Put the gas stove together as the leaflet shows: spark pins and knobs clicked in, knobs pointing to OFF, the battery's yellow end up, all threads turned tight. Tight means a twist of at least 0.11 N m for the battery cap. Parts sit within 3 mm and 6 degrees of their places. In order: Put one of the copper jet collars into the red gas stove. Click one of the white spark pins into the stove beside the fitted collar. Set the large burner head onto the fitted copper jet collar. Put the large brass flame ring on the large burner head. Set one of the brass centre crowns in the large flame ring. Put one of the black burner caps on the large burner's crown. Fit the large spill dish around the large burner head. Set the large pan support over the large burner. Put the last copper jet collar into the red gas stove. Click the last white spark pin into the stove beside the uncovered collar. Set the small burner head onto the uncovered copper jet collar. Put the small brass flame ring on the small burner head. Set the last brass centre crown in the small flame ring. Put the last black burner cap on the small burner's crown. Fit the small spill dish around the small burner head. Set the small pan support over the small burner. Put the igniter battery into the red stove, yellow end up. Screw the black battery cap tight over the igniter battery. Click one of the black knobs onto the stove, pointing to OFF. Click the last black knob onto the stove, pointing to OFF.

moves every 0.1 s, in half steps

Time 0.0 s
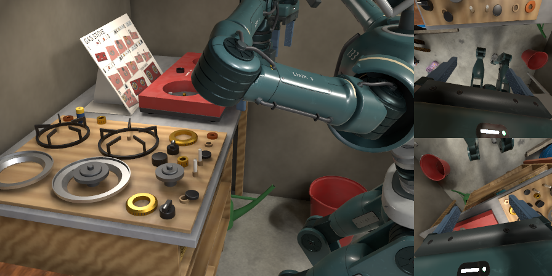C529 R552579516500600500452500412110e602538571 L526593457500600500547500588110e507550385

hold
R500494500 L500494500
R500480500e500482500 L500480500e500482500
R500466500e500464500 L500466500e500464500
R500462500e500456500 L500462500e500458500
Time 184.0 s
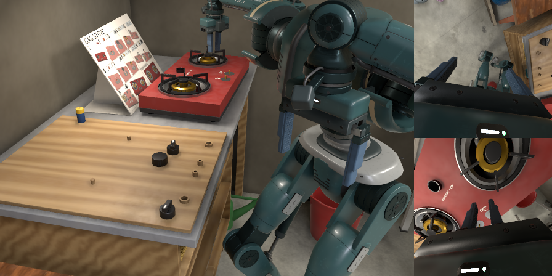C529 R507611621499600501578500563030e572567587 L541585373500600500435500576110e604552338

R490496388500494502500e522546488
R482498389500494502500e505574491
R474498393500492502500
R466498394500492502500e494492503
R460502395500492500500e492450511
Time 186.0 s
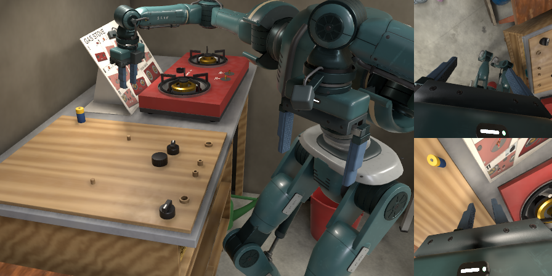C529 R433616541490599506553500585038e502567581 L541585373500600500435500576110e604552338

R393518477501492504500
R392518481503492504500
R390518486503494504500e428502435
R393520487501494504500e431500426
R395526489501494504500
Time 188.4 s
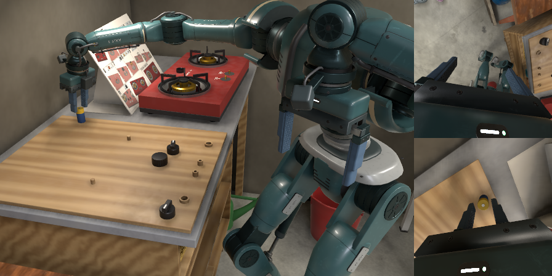C529 R395634535486599507546500589038e475573552 L541585373500600500435500576110e604552338

R500504500
hold
R500500500500500500462
hold
hold
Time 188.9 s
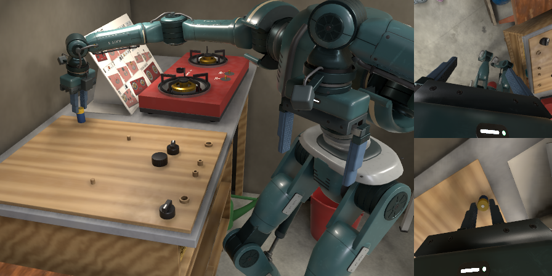C529 R395634535486599507546500589025e475573552 L541585373500600500435500576110e604552338

hold
hold
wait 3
R510480500
R525460502
R554446505
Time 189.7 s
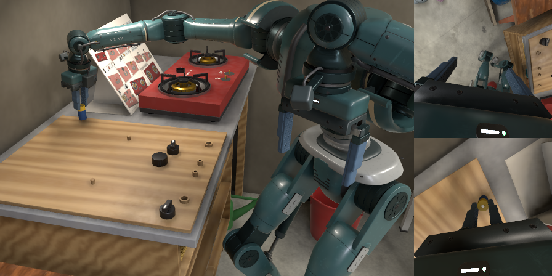C529 R396631535486599507546500589024e476572555 L541585373500600500435500576110e604552338

R581446509
R595446511
R601450512
R601452512
R602454516
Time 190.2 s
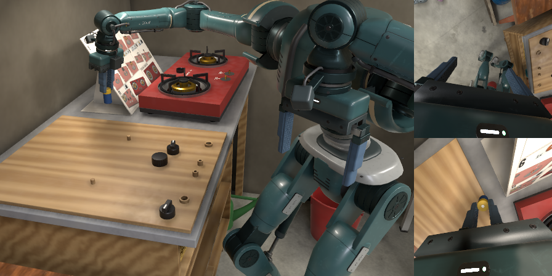C529 R419618538485599507546501589024e493568574 L541585373500600500435500576110e604552338

R602454518
R601454522
R602456528
R601460532
R600468538e587508536
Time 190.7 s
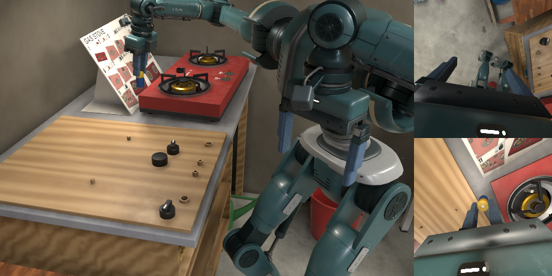C529 R445606544485599507546501589024e513566587 L541585373500600500435500576110e604552338

R599474547e594512529
R596482555e605514523
R592488564e617498519
R581494576e625478508 Le502498500
R571494586e621480498
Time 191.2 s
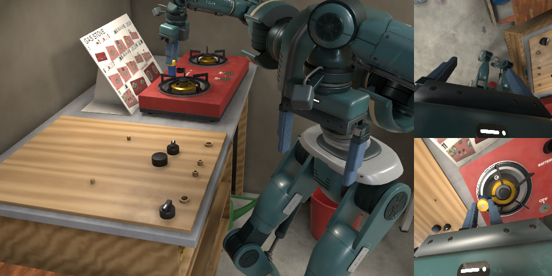C529 R472601560486599507546501589024e543567592 L541585373500600500435500576110e605552338

R556496594e602498491
R541498603e575506488
R522500608e551508492
R508502610502500500500e527502493
R492508611e504500499
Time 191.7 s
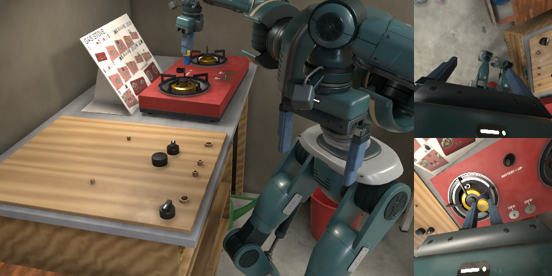C529 R482601587486599506545501589024e561567590 L541584373500600500435500576110e605552338

R482512610e487500504
R474520604e475500506
R473528594e469500507
R479534566e477502506
R487536533e488508500
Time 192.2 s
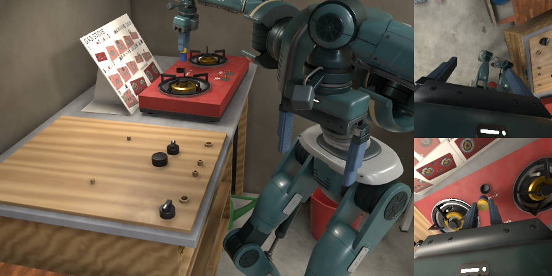C529 R477606611486599506545501589024e556567591 L541585373500600500435500576110e605552338

R493524509
hold
hold
hold
hold
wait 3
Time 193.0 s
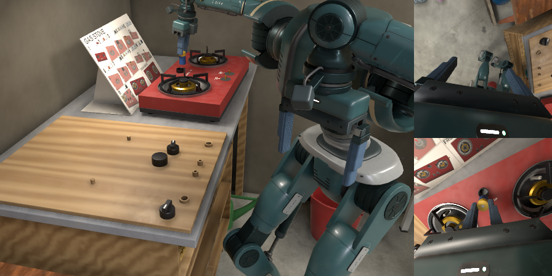C529 R476610613486599507545500589024e556568591 L541585373500600500435500576110e605552338

R492506503
R486516510
R486522510
R491522506
R496518503
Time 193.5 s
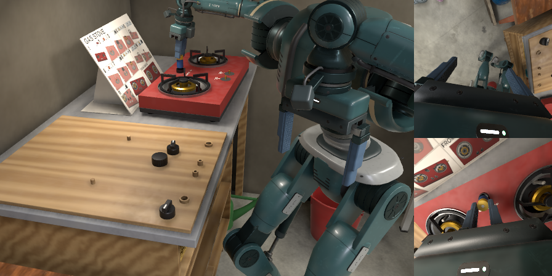C529 R473615615486599507545500589024e553568592 L541585373500600500435500576110e605552338

R500516502
R500522500
R500532500
R500538500
R500534500e500512500
